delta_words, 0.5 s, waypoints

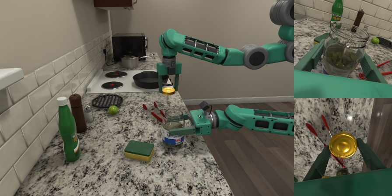R 101 343 888, 0 100 0, 97 0 24, 70. L 80 382 618, -99 12 -1, -1 0 100, 83. Base. Camera 459, -1 40 92, 100 2 0

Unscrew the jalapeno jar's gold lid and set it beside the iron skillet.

R right 2 down 43 away 85 cw 35 close 15 L right 0 tipaway 0 close 17
